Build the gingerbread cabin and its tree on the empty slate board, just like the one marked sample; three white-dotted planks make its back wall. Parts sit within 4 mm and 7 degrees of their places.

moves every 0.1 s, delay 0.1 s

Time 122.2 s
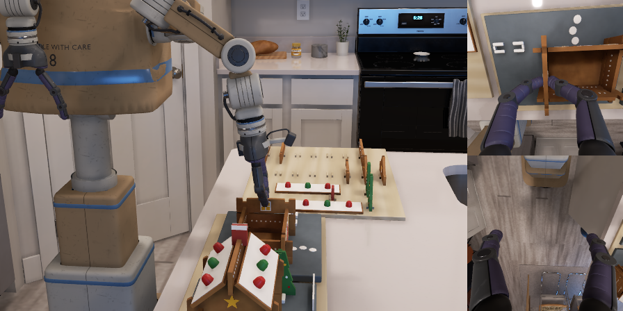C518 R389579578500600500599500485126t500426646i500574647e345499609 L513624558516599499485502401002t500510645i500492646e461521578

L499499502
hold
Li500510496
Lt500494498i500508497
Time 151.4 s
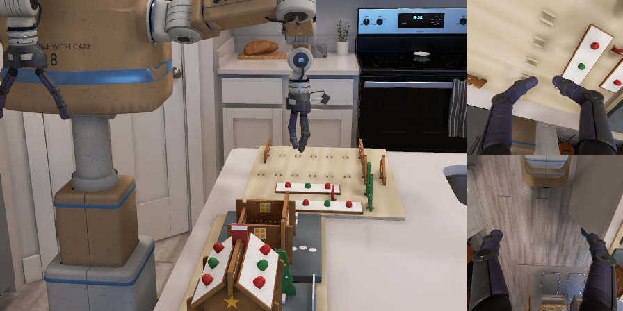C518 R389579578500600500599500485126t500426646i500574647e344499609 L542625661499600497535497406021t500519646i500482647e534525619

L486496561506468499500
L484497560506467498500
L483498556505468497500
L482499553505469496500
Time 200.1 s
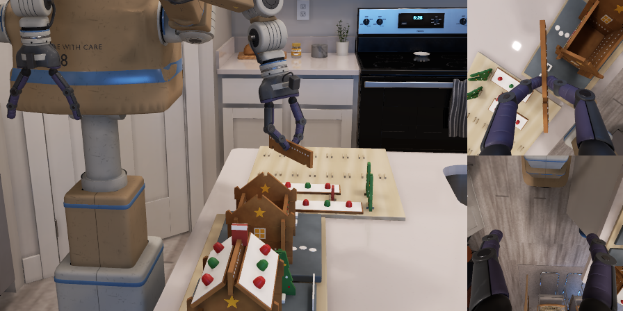C518 R396579577500600500599500485126t500426646i500574647e352499608 L528598574518595476411505454002t500509646i500490646e466509581

L472496453499528500500
L476497462499524500500e502502499
L484498474499516500500
L490500484499510500500
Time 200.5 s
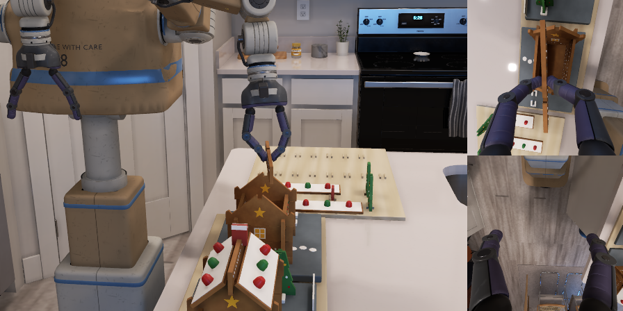C518 R397579576500600500599500485126t500426646i500574647e352499608 L514597548504595471400506505002t500509646i500490646e462510581

L495500493499505501500
hold
L500498501499500500500
hold
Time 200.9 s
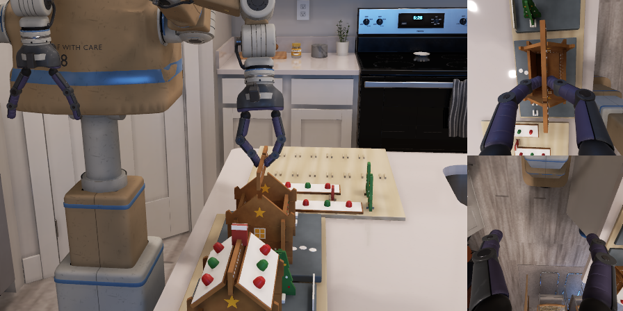C518 R397579577500600500599500485126t500426646i500574647e352499608 L511597543501595470401505514002t500509646i500490646e464511581

L499498502499500500500
hold
L499500502500500501500
L499502502500499503500e509499498
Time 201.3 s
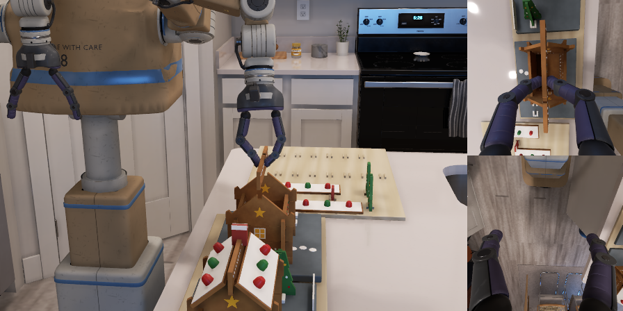C518 R396579577500600500599500485126t500426646i500574647e352499608 L511597543501595469401505514002t500509646i500490646e463511581

L499504502500499503500e512497499
L500505502500500503500e512497499
L499505502500500502500e508499499
L499504502e504503498
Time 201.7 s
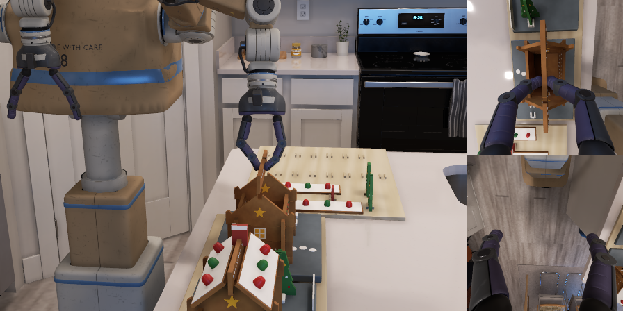C518 R397579577500600500599500485126t500426646i500574647e352499608 L511599543497595469401501514002t500509646i500490646e467510581

L499504502
L499504502
L499504502
L499504501
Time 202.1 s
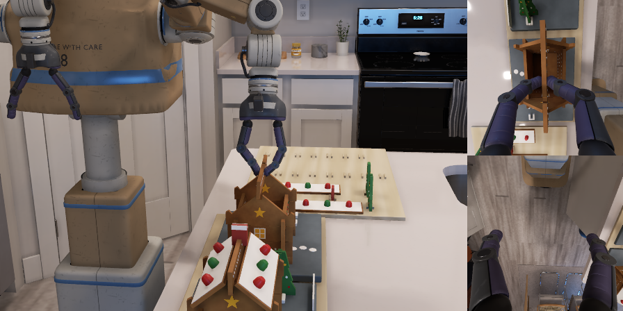C518 R396579577500600500599500485126t500426646i500574647e352499608 L511602543496595469401500513002t500509646i500490646e468511580

L499505501
L499505502
L499503502
hold
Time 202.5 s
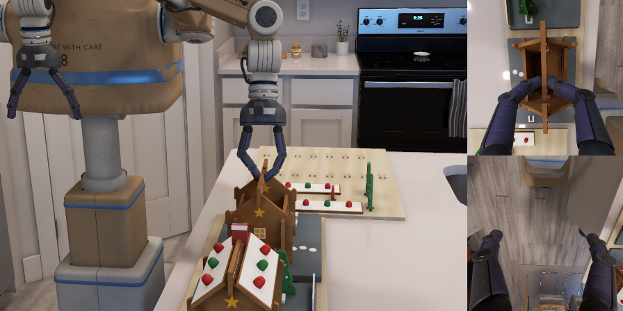C518 R397579577500600500599500485126t500426646i500574647e352499608 L511605543496595469401500513002t500509646i500490646e469513579

hold
Lt500494498i500510496
Lt500498499i500503499
Lt500501500i500499500
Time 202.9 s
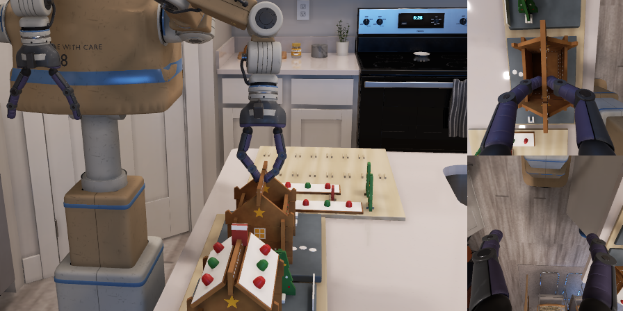C518 R396579577500600500599500485126t500426646i500574647e352499608 L511605543496595469401500513002t500509646i500490646e469513579

Lt500503500i500497500
Lt500505500i500495500
Lt500518500i500483500
Lt500525500i500473500
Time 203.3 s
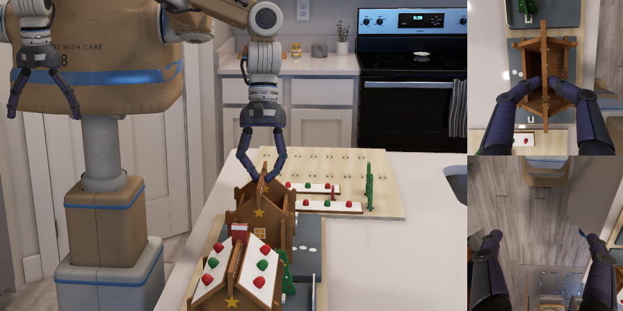C518 R397579577500600500599500485126t500426646i500574647e352499608 L511605543496595469401500513009t500513646i500487647e469513579

Lt500532500i500466500
Lt500536500i500463500
Lt500537499i500462499
Lt500525499
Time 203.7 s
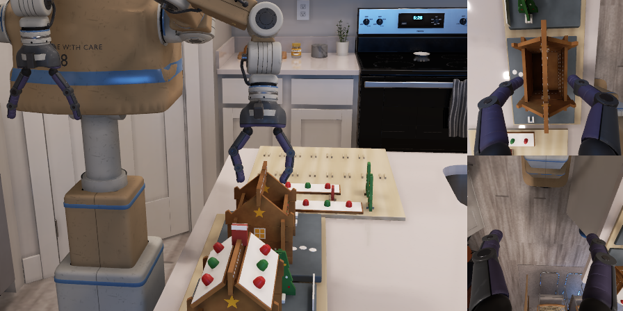C518 R397579577500600500599500485126t500426646i500574647e352499608 L511605543496595469401500513081t500549647i500452648e469513579

Lt500511500
Lt500503500
Lt500501500
hold
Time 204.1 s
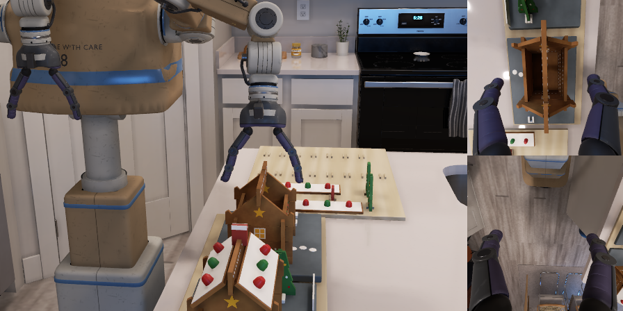C518 R397579577500600500599500485126t500426646i500574647e352499608 L511605543496595469401500513126t500574646i500426646e469513579

hold
L499497502
L499491502
L499485502
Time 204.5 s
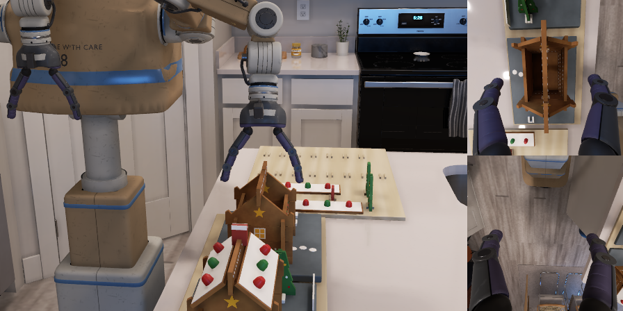C518 R397579577500600500599500485126t500426646i500574647e352499608 L511605543496595469401500513126t500575646i500426646e469513579

L501482505500497500500
L505481508500493500500
L508482512499488500500
L511485517498484500500
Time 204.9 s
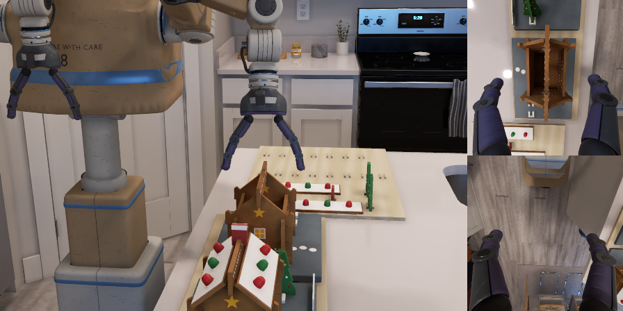C518 R396579577500600500599500485126t500426646i500574647e352499608 L512599544498595469400500508126t500575646i500426646e467509581

L513487521498480500500
L515489523498477500500
L516492525497475499500e493493505
L517493527497473499500
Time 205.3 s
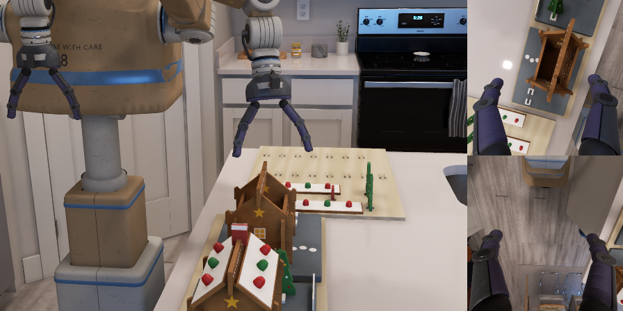C518 R397579577500600500599500485126t500426646i500574647e352499608 L518593552507594466402500479126t500575646i500426646e465505584

L516495528498472499500
L515497529498472498500
L515497529498472497500
L514498528498473498500
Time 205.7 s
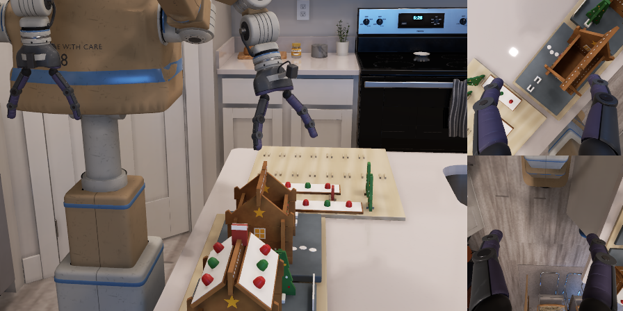C518 R397579577500600500599500485126t500426646i500574647e352499608 L526592564523592468420500440126t500575646i500426646e461503585

L513500528498473498500
L513501529499473497500e488510499
L512501529500473497500
L512502529499472497500
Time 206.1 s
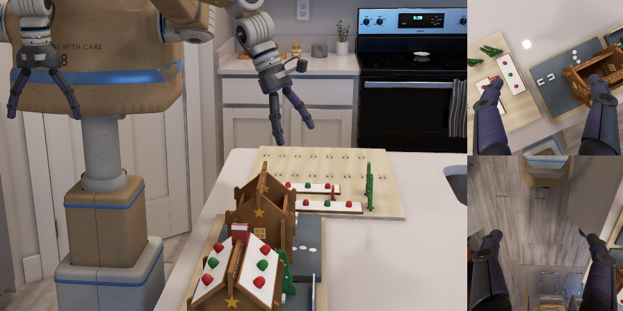C518 R397579577500600500599500485126t500426646i500574647e352499608 L532592577538590478451499413126t500575646i500426646e457506585

L511503529499472496500
L510504529500472496500
L510505529500472497500
L510506529500472497500
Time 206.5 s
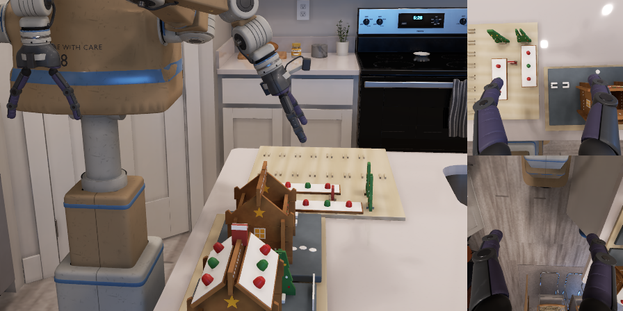C518 R396579577500600500599500485126t500426646i500574647e352499608 L537594590547588496491500400126t500575646i500426646e454513583

L509507528501472497500e504515493
L509508529501472497500
L508509528501473497500
L507511528502472497500
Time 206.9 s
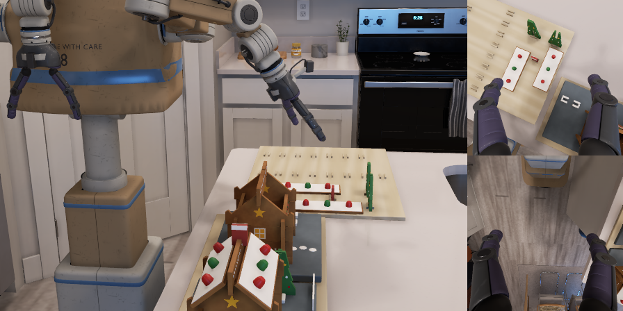C518 R397579577500600500599500485126t500426646i500574647e352499608 L541598603548586517534500406126t500575646i500426646e457519580

L506513528502472497500
L506515528502472497500
L506519528502472497500
L505522527502473498500e532516493
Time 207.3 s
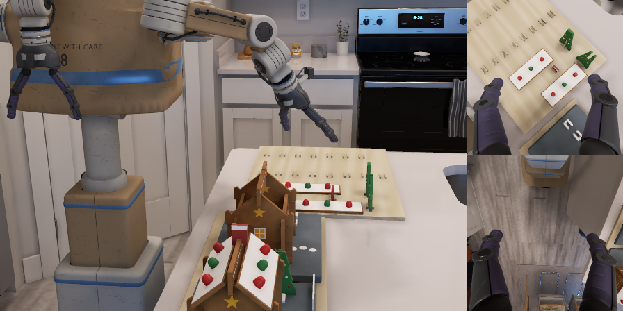C518 R396579577500600500599500485126t500426646i500574647e352499608 L544604616539583539570500429126t500575646i500426646e465527576

L505526527502474498500e536517495
L504530525502475498500e538520498
L503534523502478499500
L502536519502481500500
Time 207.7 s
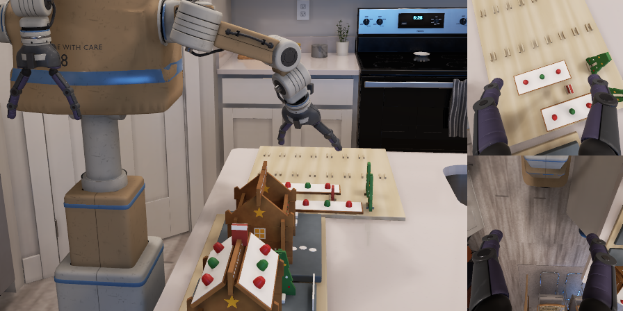C518 R397579577500600500599500485126t500426646i500574647e352499608 L546616627523580555593500462126t500575646i500426646e481535574

L501534513501487500500
L500529509500492499500
L499522505499496499500
L499514503
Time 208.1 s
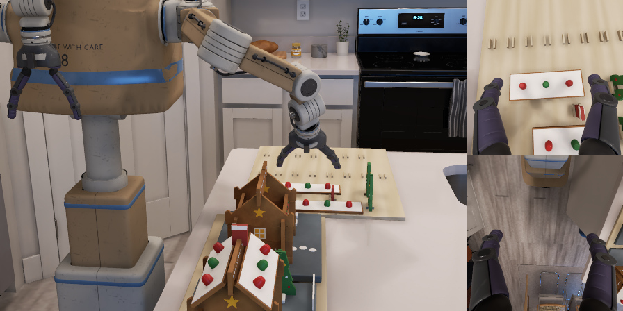C518 R397579577500600500599500485126t500426646i500574647e351499608 L546630633511579561598500482126t500575646i500426646e494546576

L499507502
L499501501500500500500
hold
hold
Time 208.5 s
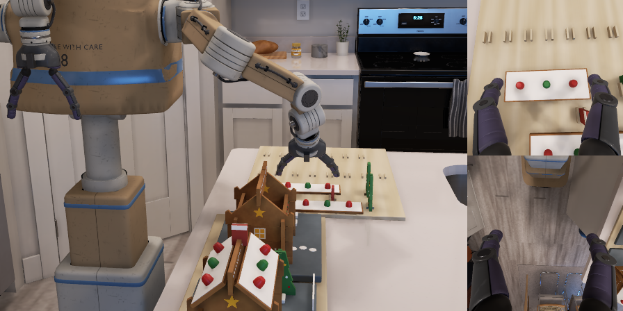C518 R396579577500600500599500485126t500426646i500574647e351499608 L546636634510579561599500485126t500575646i500426646e495549577

hold
hold
L500498502
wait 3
L499503501
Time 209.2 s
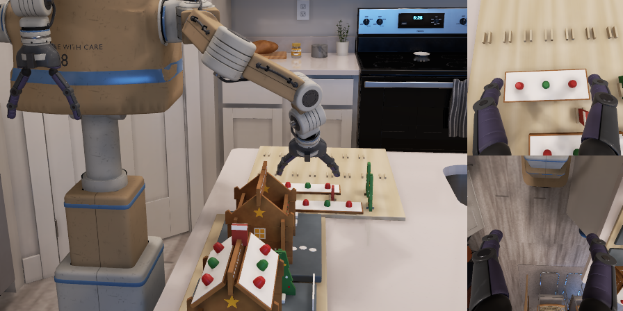C518 R397579577500600500599500485126t500426646i500574647e352499608 L546636634510579561599500485126t500575646i500426646e495549577

L499507500
L499510500
L499512500
L499511501
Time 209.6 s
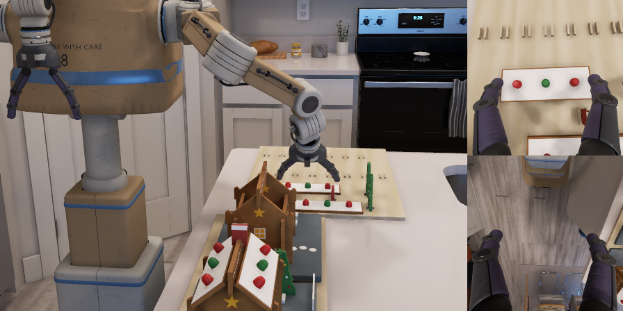C518 R397579577500600500599500485126t500426646i500574647e352499608 L546640634510579561599500485126t500575646i500426646e496551578

L499509501499500500500
L499505501
hold
hold
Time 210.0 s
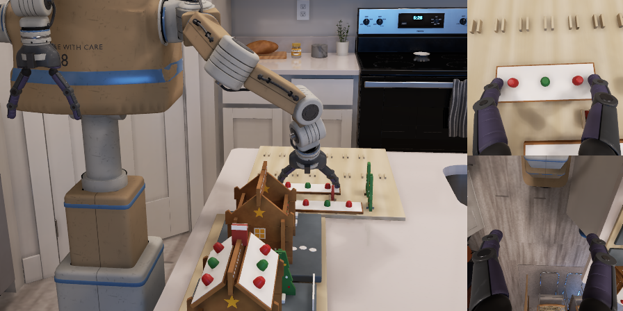C518 R397579577500600500599500485126t500426646i500574647e352499608 L546644633509579561599500485126t500575646i500426646e497554579

hold
Lt500488500i500512500
hold
Lt500489500i500511500
Lt500498501i500501501
Lt500499502i500507503
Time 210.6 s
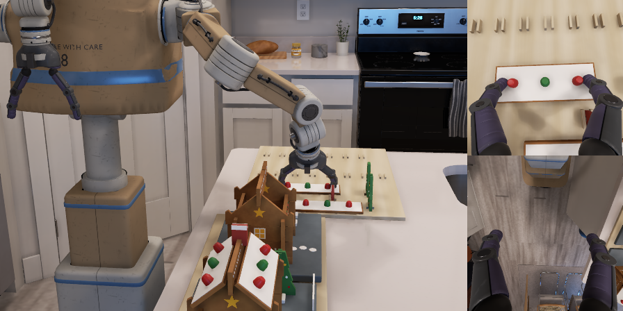C518 R397579577500600500599500485126t500426646i500574647e352499608 L546644633509579561599500485116t500566646i500434646e497554579

Lt500495503i500514504
Lt500493502i500516503
Lt500491501i500515502
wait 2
L499495502t500491502
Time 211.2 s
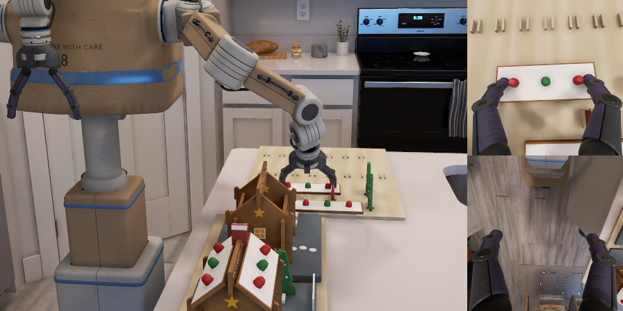C518 R397579577500600500599500485126t500426646i500574647e352499608 L546644633509579561599500485114t500566647i500436647e497554579

L499487501
L499481501
L499480502
L499484502
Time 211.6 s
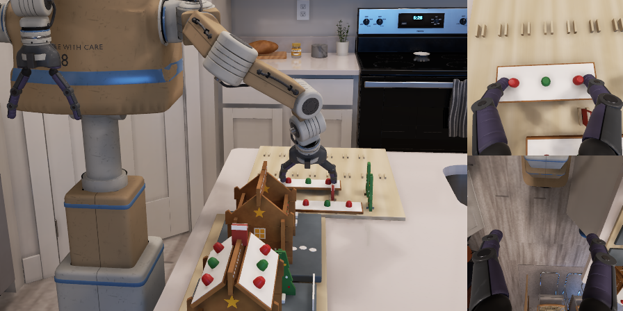C518 R397579576500600500599500485126t500426646i500574647e352499608 L546640633509579560599500485114t500567647i500436647e496551578

hold
L500497502
hold
hold
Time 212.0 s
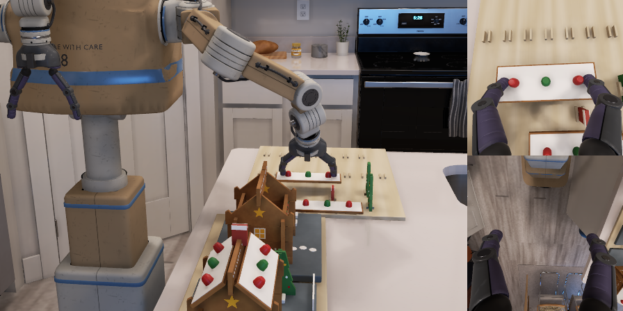C518 R397579577500600500599500485126t500426646i500574647e352499608 L546636633510579560599500485114t500567647i500436647e495548577

L499489499500501500500
L499479495499503500500
L498471484496509501500
L497466472493516502500
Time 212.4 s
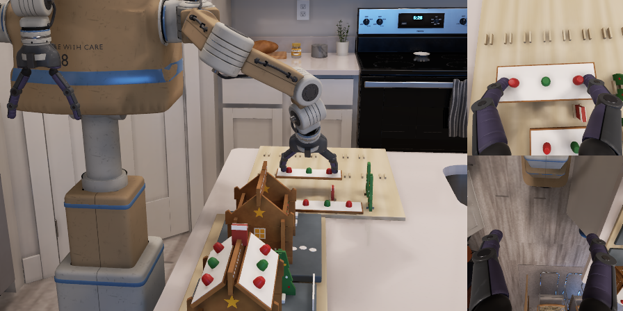C518 R397579577500600500599500485126t500426646i500574647e352499608 L547632632511579560598500483114t500567647i500436647e493546576

L496465458491523504500e470465497
L494466447489528506500e470462500
L492470441489530507500e475465504
L490474439489531508500
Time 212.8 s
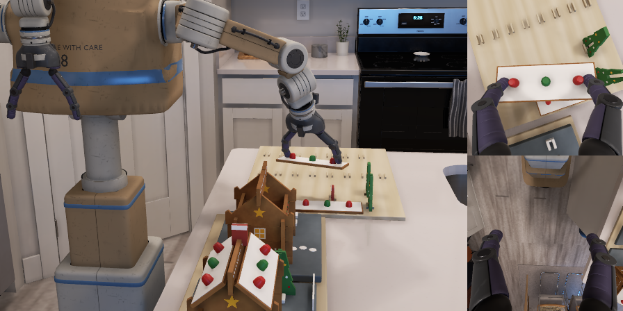C518 R396579576500600500599500485126t500426646i500574647e352499608 L546618613523588542587500451114t500567647i500436647e481530575

L487478438490531510500
L484480436491531512500
L481482437493531513500
L477483435494532513500
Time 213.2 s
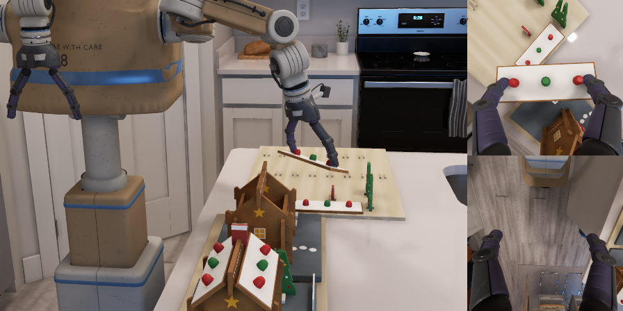C518 R397579577500600500599500485126t500426646i500574647e352499608 L542608584524596516555500416114t500567647i500436647e474518577

L474486436495531514500
L472489439497530514500
L473492449498526512500
L476495459499521510500
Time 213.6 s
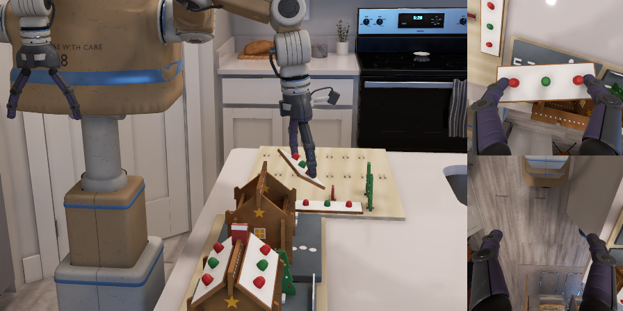C518 R396579576500600500599500485126t500426646i500574647e352499608 L532603555508600502510501401114t500567647i500436647e480513579

L482499472499515508500
L488501483499509505500
L494501493
L497500499499501501500
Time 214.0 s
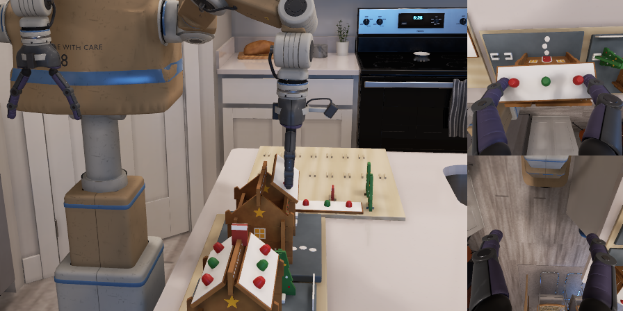C518 R397579576500600500599500485126t500426646i500574647e351499608 L524602541497600501486500401114t500567647i500436647e489515579

hold
hold
hold
hold
L499499503
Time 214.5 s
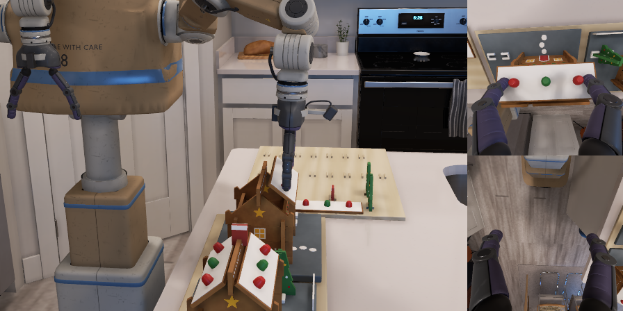C518 R397579576500600500599500485126t500426646i500574647e352499608 L524603540497600500485500401114t500567647i500436647e490516579

hold
hold
L498498503
hold
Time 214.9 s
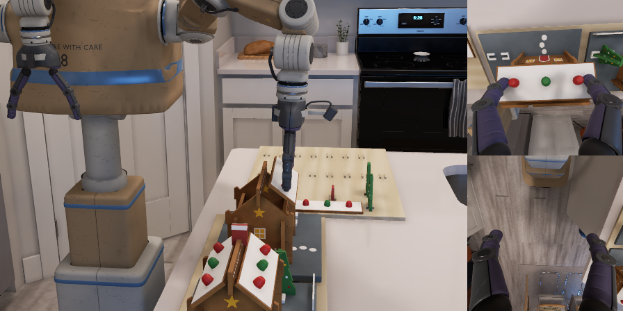C518 R397579576500600500599500485126t500426646i500574647e352499608 L524603540497600500485499401114t500567647i500436647e490516579

hold
L498501503
L496504504
L496504504500500501500
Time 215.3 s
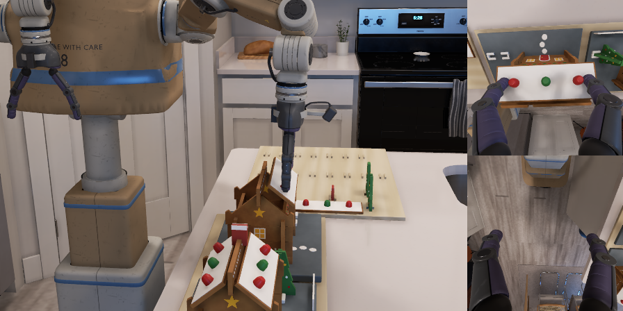C518 R397579577500600500599500485126t500426646i500574647e352499608 L523604540497600500485500401114t500567647i500436647e489516579

L496504504
L496505503
L496504503
L497504502
